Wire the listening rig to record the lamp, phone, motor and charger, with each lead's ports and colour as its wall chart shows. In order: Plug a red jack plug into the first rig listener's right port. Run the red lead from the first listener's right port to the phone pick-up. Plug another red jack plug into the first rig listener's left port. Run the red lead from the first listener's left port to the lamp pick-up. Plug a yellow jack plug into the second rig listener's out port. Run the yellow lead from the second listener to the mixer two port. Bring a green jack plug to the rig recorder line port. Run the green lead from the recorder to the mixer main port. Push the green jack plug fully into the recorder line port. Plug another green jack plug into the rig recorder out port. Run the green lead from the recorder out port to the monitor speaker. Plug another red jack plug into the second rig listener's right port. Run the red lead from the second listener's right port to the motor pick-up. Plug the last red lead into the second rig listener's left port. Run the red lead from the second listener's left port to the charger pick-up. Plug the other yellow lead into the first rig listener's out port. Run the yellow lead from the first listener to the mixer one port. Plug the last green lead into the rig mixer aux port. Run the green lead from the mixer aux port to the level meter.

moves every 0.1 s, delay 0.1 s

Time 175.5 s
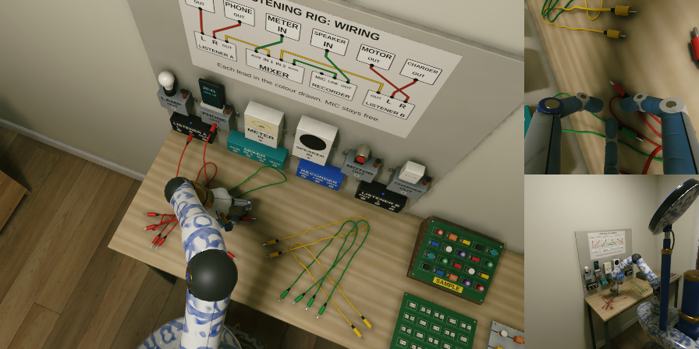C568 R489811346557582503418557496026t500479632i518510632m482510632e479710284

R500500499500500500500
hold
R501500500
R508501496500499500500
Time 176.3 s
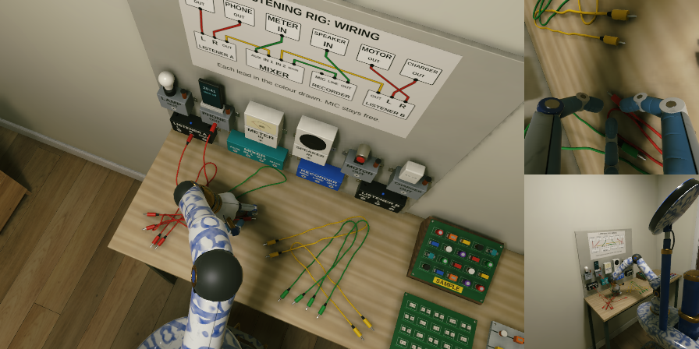C568 R493814343556583502417556496026t500479632i518510632m482510632e481710284

R502510499
R500505500
hold
hold
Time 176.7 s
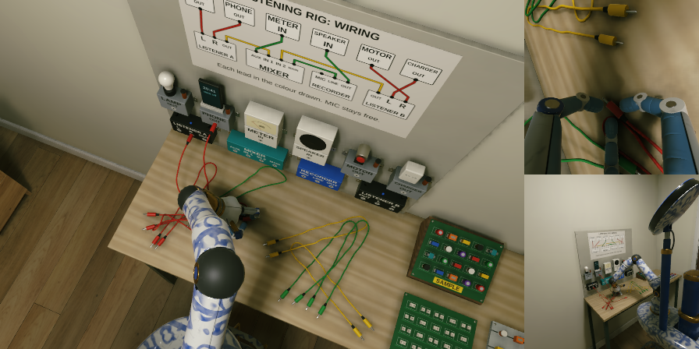C568 R495819342556583503417556495026t500479632i518510632m482510632e482711285

R501504500500499500500t500503500i498499500m502499500
R501507500500498500500t500505500i493496500m507496500
R501505500t500505500i496498500m506497500
Rt500504500i496498500m504499501
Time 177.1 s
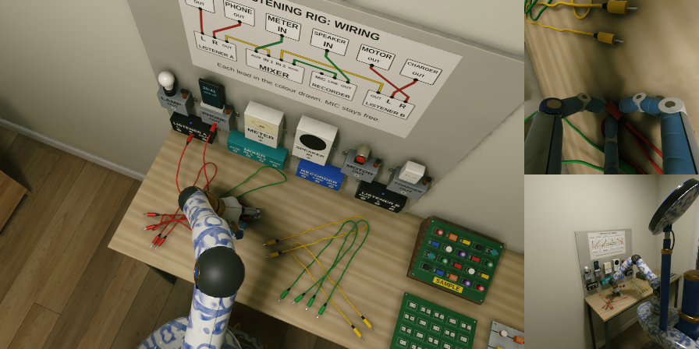C568 R495820342556583504417556494021t500481632i517509632m484508632e482712286

Rt500503500i496499500m504499501
Rt500503501
R501502500t500504500i499501500
Rt500502499i495499498m504499498
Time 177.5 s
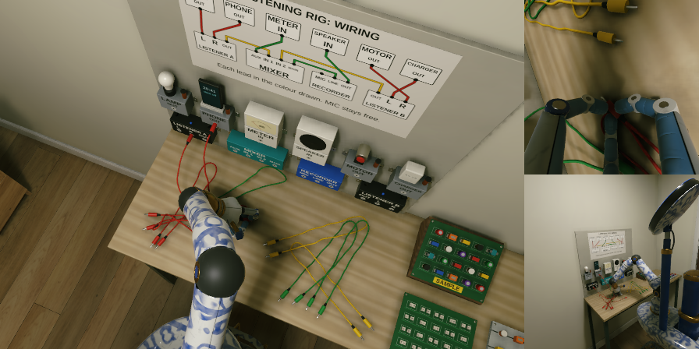C568 R495820342556583504417556494011t500486633i513506633m488505632e482712286

R500501500t500503498i494498497m505498497
R498496500t500503498m506498497
R496489500500499500500t500503498i493498496m506498496
R493482500501498500500i492497496m507497496
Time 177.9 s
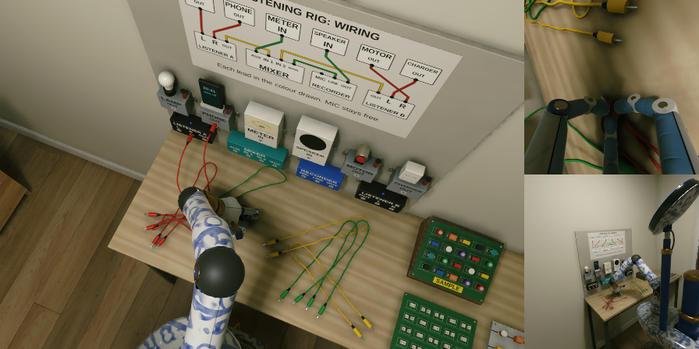C568 R494820342556583504417556494009t500489631i513505633m488505632e482711285

R491477500501498500500t500502499i491497495m508497495
R488471500501496500500i491497494m509497494
R485464500502494500500t500503499i491497494m510497494e495483479
R481454499502492500500i490496493m511497493
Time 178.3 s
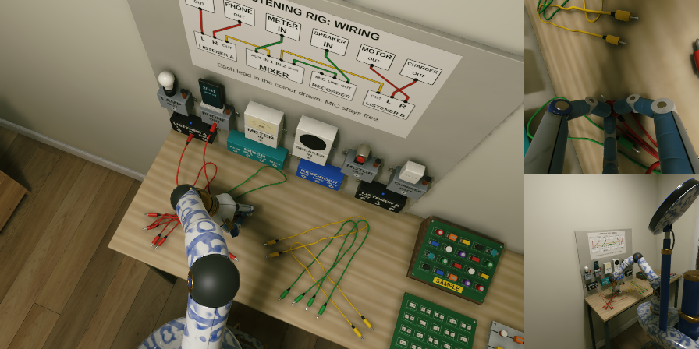C568 R490810343555583508418556491008t500490630i512505633m488504633e480706280

R478446499503490499500t500503498i489496492m512496492
R476442499504488499500i488495491
R476441500504487500500t500503499i487495491m513496491
R476441500504486500500i487495490m514496490
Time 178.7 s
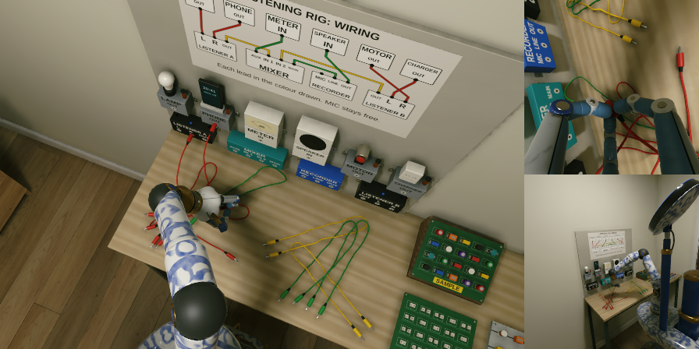C568 R481787343554582520420557481006t500492629i512505633m488504633e474696265

R476442500505485499500i486495490
R475442501505484499500
R473447505505484500500t500500501i487495491m513496491
R468467518505484500500i488496491m513497491
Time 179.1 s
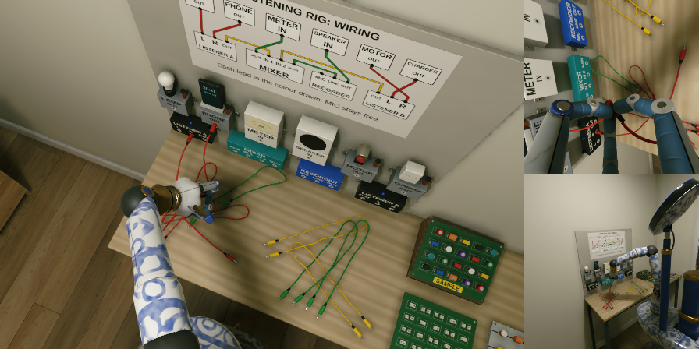C568 R470761344547579538426559468006t500493628i512505633m488504633e466688246

R464491531506483500500
R468518538506483500500
R474536538506484500500t500499502
R477546538506484500500m513498491
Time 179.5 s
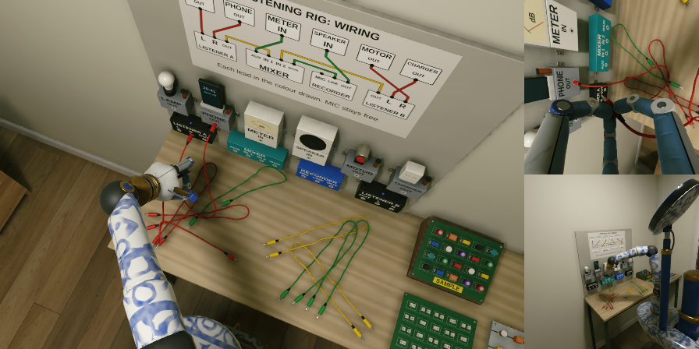C568 R455755356536576555436563455006t500493628i512505633m488504633e466689250

R478549538506484500500e512518543
R479548537505485501500
R479548537505486501500i488497492
R482545536505489501500
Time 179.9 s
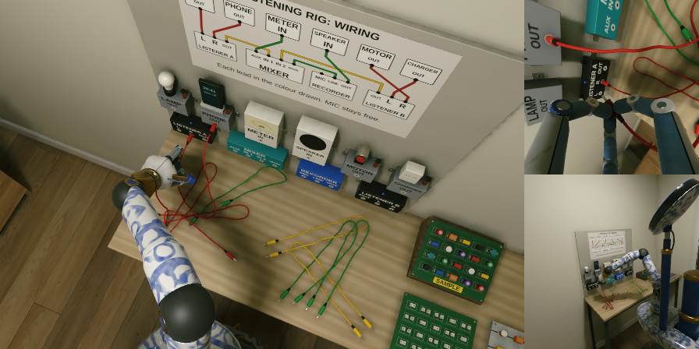C568 R445775373522571567448566446006t500492629i512505633m489504633e471697269

R485540535504491501500t500499502m512498492
R491531531503493501500i489497492m512499492
R496521526502495500500
R501512522
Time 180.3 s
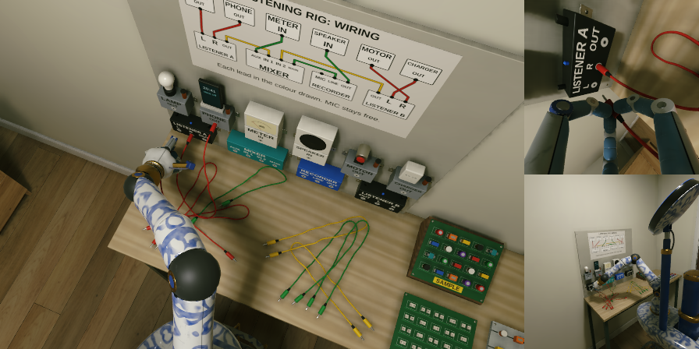C568 R438792389512568572455569443006t500492630i512505633m489504633e471709285

R504506518t500499501i489498492
R504503510t500502499i490496494m510497494
hold
Rt500503499
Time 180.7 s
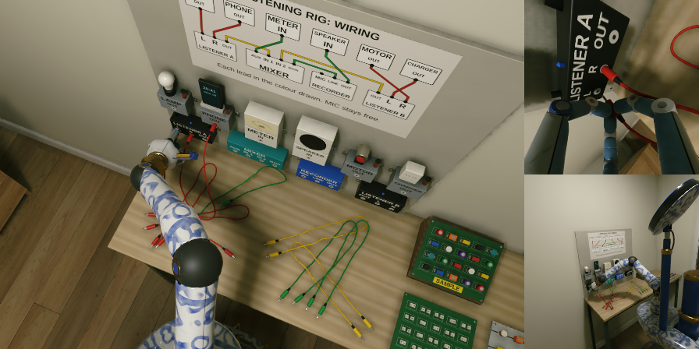C568 R439795396511568573457569442007t500491630i512505633m489504633e471714290

R500500500501499500500
hold
Rt500501500i491497494m509497494
Rt500500501i492498495m508498495
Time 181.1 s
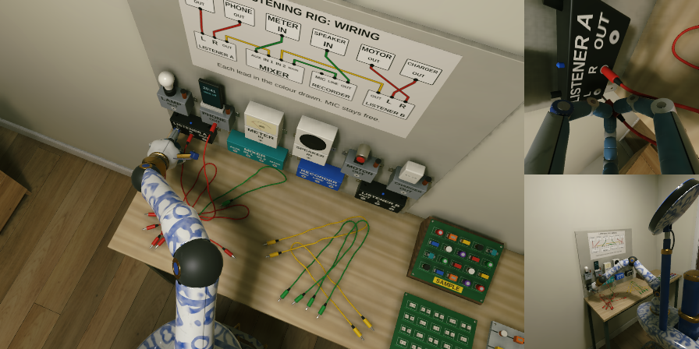C568 R439795396510567574457570443006t500492629i512505634m489504633e471714290

R500500502500497500500t500499501i493498496m507498496
R500501505500493499500t500498502m506499497
R501501506500493499500i494499497
R502500505i495499497m505499497
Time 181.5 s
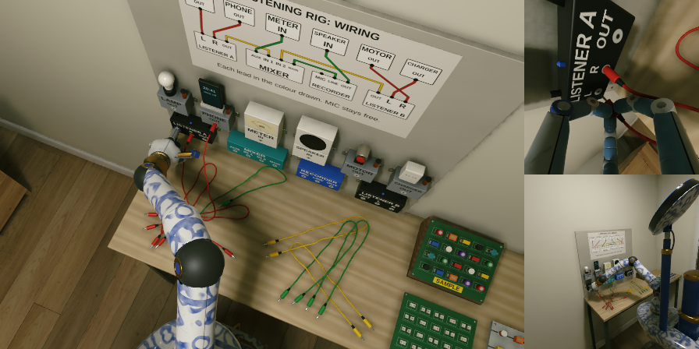C568 R439795397507567574460570441006t500492630i512505634m489504634e472714290

R502500504
R502500504t500499501m505500498
R502499504i496499498m504500498
R502499503t500499501
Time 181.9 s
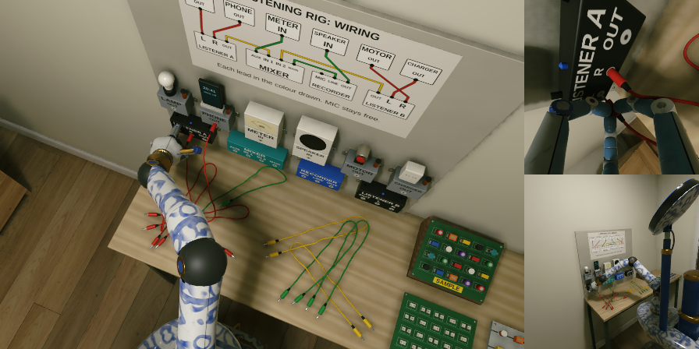C568 R440796399505567574462570439007t500491631i512505634m489504634e473715291

R502499502504501498500i496499498
R502498500511503495500
R500498500511503496500t500499501i497500499m502501499
Ri497499498m502500498
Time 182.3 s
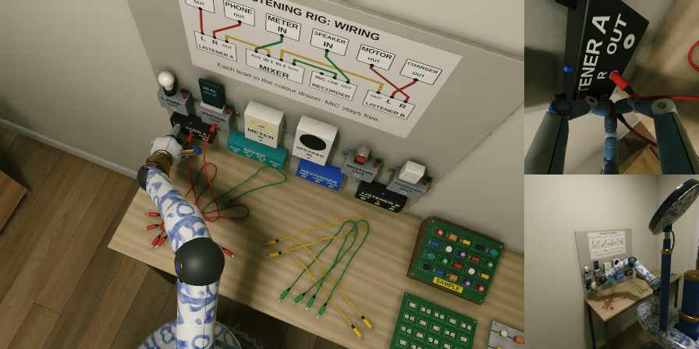C568 R441795400509561579463576446008t500490632i512506634m488505634e471715291

Ri496499498m503500498
R500499500501500500500i496498497m504500497
Ri495498497
Rm505500497
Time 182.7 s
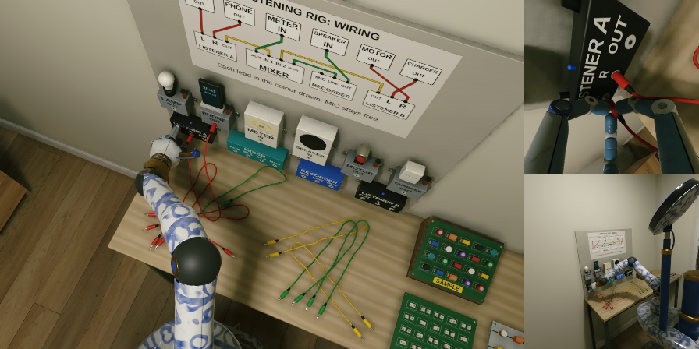C568 R440794400511557582464579450010t500489633i512507634m488506634e470715291

Ri495497497
R501499502500501500500i494497497m506499497
R502498505500503502500i494497496m506499496
R502498506500503502500i493496496m507499496
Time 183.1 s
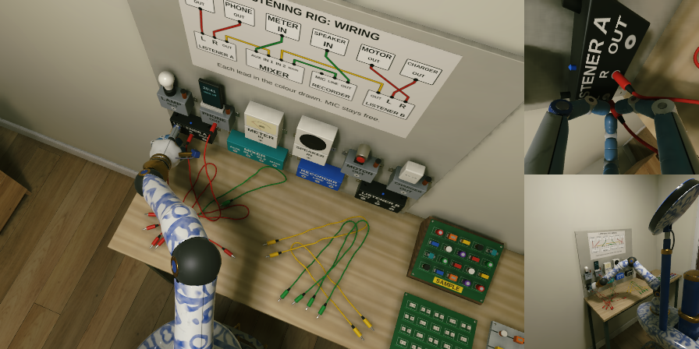C568 R440794400512557582463579451010t500489633i512507634m488506634e470715291

R502498505i493496495
R502500503m508499496
R502502503i492495495
hold
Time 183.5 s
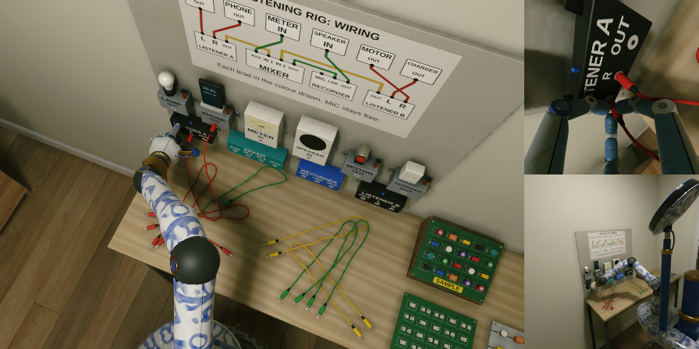C568 R441794401513557581460578451010t500489633i512507634m488506633e470716292

R502500503i491495495m509498496
Ri491495494
hold
R502500503i490494494
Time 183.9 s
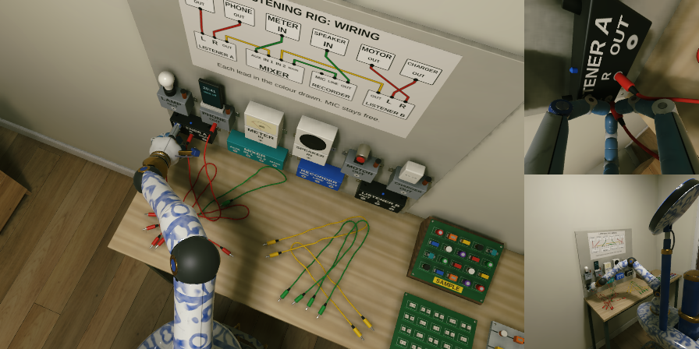C568 R441794401513557581460578451009t500489633i512507634m489506633e470716292

Ri490494493m510498495
Ri489494493
R502500502501498500500
R502501501502495500500i488493493
R502502501501495500500i488493492m511498494
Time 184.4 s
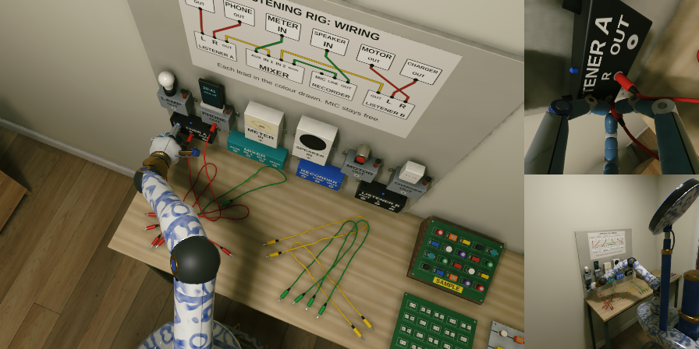C568 R441794401512557581461578451009t500489633i512507634m489506633e470716292

R502503503500497500500i487493492
R501502505
R501500505i487494491m512499494
R502498504i486494491
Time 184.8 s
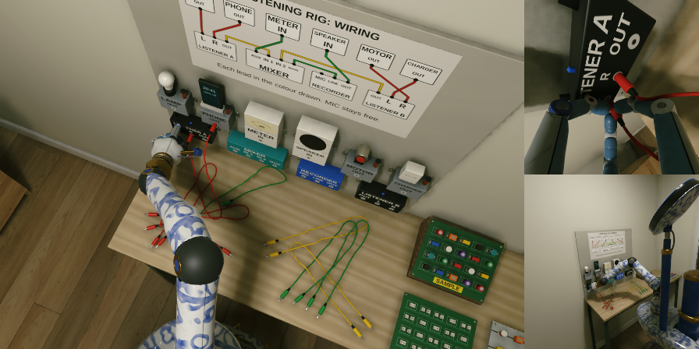C568 R441795402508556582463578450008t500489633i512506634m489505633e472716292

R503497503
R504498502
R505499501i485494490
R504500502i485493489m513499493
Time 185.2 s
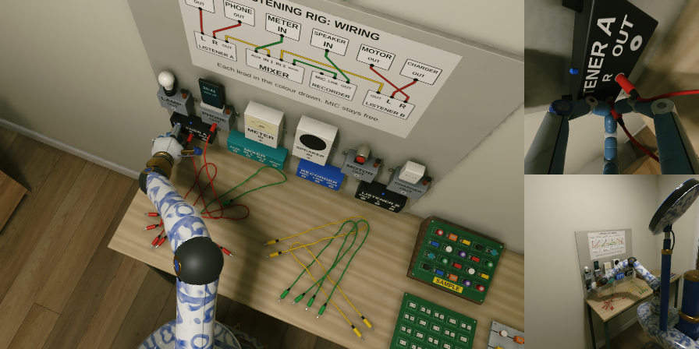C568 R441794402508556582463578450008t500490632i512506634m489505633e472715291

R502501503t500498501
R501501504i484493489
Ri484493488m513499492
hold
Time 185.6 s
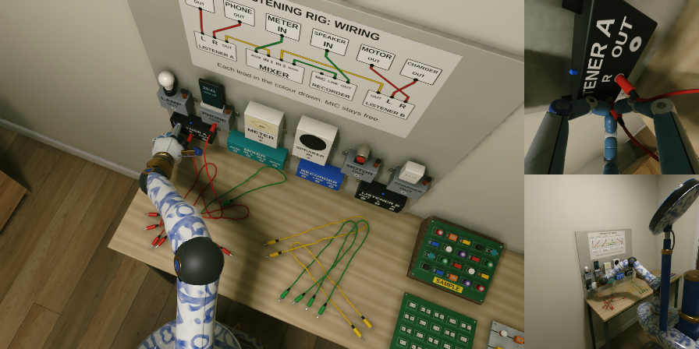C568 R441794402508556582463578450008t500490632i512506634m489505633e472716291

Rm514500492
Rt500497501i484494487
Rt500492501i487496488m509503492
Rt500491501i488496487
Rt500490502i488497488m508504492
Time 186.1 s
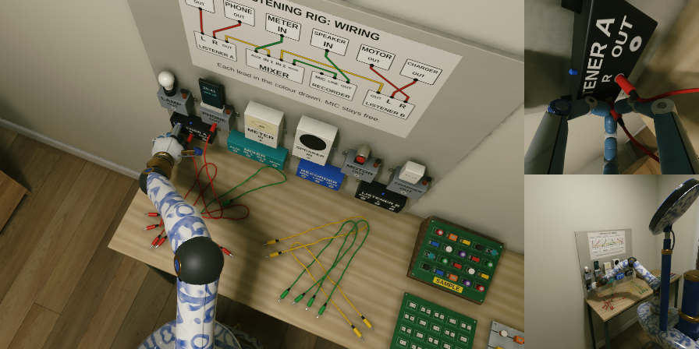C568 R441794402508556582463579451008t500489630i512506633m489506632e472716292

Rt500489504i489497489m508504494
Rt500489505i489497490
R502499503500499500500t500488506i490497491m508504496
R503499502504499498500t500487506i491497492m507504497
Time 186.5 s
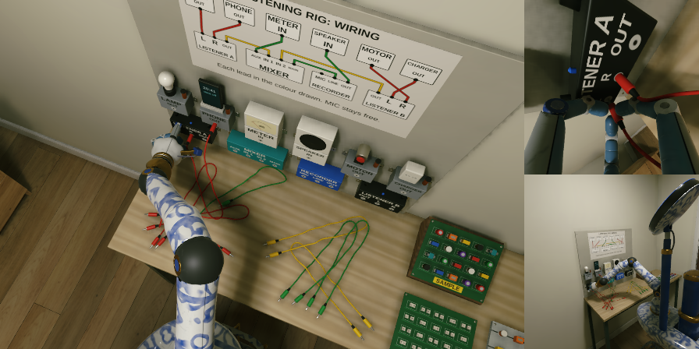C568 R441795402508556583463579451012t500486629i512508630m488507630e472716292

R503500501509499494500t500487506i492497493m506504498
R502501500511500492500t500489505i493497494
R501500501512501492500m505503499
R500500501512502491500t500497502i493496495m504502500
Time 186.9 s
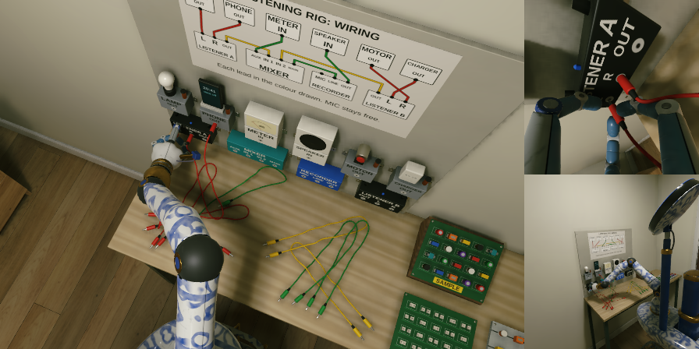C568 R441794401513543589471588462022t500475635i512509630m488510630e471717293

R499501500512503489500t500505499i494495496
R499501500511503487500t500508497m503501500
R499501500511502486500t500508497i495496497m503500500
R499502500511505488500t500505498i496498499m503500500
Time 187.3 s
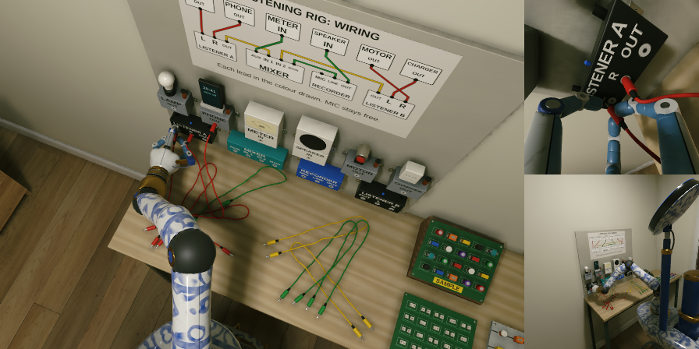C568 R441794401522524594486597478018t500479634i511506629m488512631e467722297

R499503500510510492500i497499500m503499500
R500504500507511495500i498500500m502499499
R500504499505508497500i499501500m502498499
R500503499503504498500i500502501
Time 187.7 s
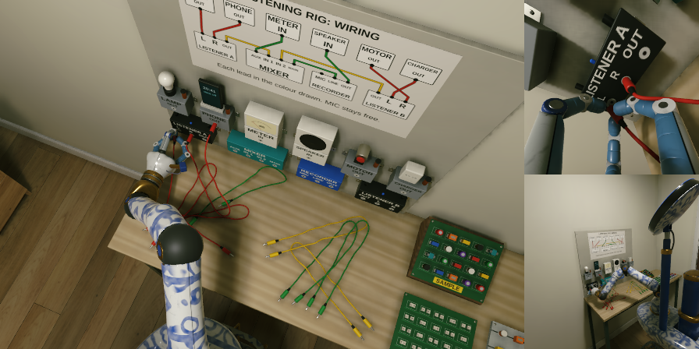C568 R441795401536510593496600491015t500482633i511505630m487512633e459730302

Ri500503501m501498499
Ri501503501m501497499
Rm500497499
Ri501502501m500497499
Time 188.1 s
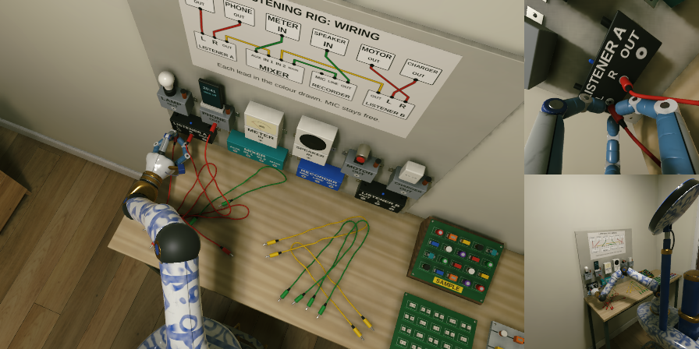C568 R441795401538507592497600493016t500483633i513508631m487510632e457732303

Ri501501501
Ri502501501m499498500
R500499498m499500501
R499499496t500501500i500499501m500500501
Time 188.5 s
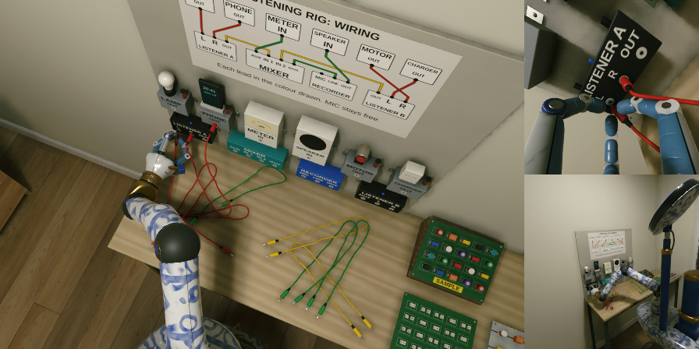C568 R441795401538507592497600493017t500483633i514509632m486507632e457732303

R499499497t500506500i496497500m504498501
hold
Rt500505500i495497500m505498500
Rt500502498i496497497m504498497
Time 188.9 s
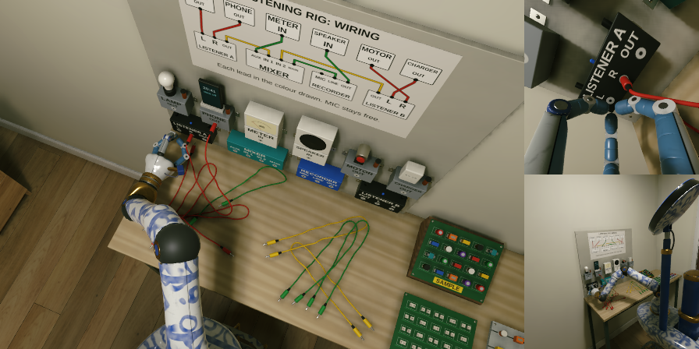C568 R441795400538507592497600493009t500488633i511507633m489506633e457731303

Rt500508495i489493492m511494492
Rt500502499i497498498m504498498
R502500503t500505497i493496495m507496495
R504499507t500498502i502502503m498502502
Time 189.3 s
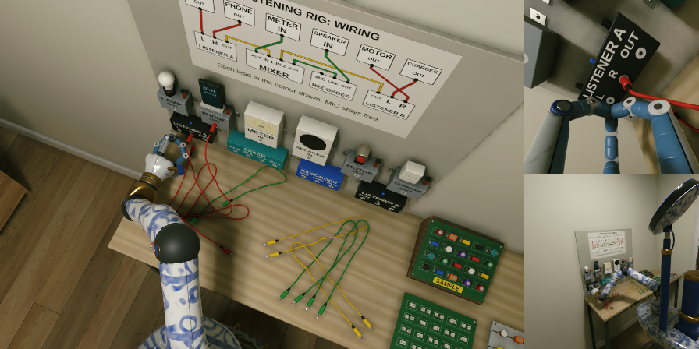C568 R441795400538507592497600493000t500491631i506504630m493503631e457731303

R505499510m498502502
R505500511
R503500509i502501501
hold
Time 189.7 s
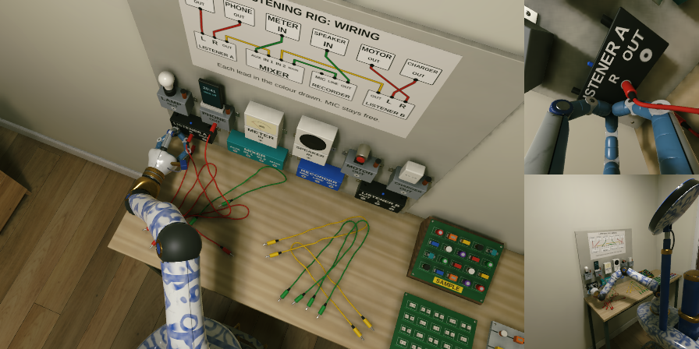C568 R443795405538507592497600493003t500490632i508505632m492505632e458733304

R499499497i501500500
R498500493
R498500493
hold
